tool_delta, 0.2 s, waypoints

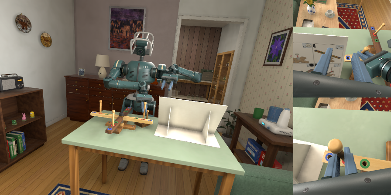R 14 336 968, 12 71 -70, -98 -4 -20, 11. L 150 172 1014, -30 64 -70, -92 0 40, 42. Base. Camera 1264, 2 24 97, 100 -9 0

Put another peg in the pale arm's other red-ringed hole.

R499500504500500499489 B500500500
